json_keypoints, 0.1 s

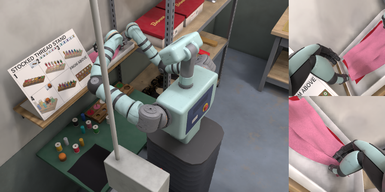R 614 -202 437, 10 3 -99, 99 4 10, 13, tips 13 29 103, 18 54 105, 3 55 104. L 580 -22 528, 21 0 -98, -98 -2 -21, 40, tips 13 -13 105, 18 -65 105, 3 -66 106. Base. Camera -491 890 1544, 45 -54 -71, -78 -62 -2
{"right": {"points": [602.0, -205.4, 555.8, 597.6, -202.2, 434.8, 630.7, -201.0, 438.2], "thumb": [13.0, 28.6, 103.2], "index": [17.5, 54.2, 104.7], "middle": [3.3, 54.8, 104.4]}, "left": {"points": [554.6, -21.6, 645.2, 550.3, -22.4, 521.6, 608.8, -21.3, 534.1], "thumb": [12.9, -13.0, 104.5], "index": [18.2, -65.0, 105.0], "middle": [3.3, -65.8, 105.6]}, "base": [0.0, 0.0, 0.000]}

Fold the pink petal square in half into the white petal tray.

{"right": {"points": [602.1, -205.9, 555.7, 597.3, -202.6, 434.7, 631.1, -201.4, 438.1], "thumb": [13.0, 27.4, 103.5], "index": [17.5, 53.8, 104.6], "middle": [3.3, 54.5, 104.6]}, "left": {"points": [554.6, -21.7, 645.1, 550.3, -22.6, 521.6, 608.8, -21.5, 534.0], "thumb": [13.0, -12.8, 104.5], "index": [18.1, -65.1, 105.0], "middle": [3.3, -65.9, 105.6]}, "base": [0.1, 0.0, 0.000]}
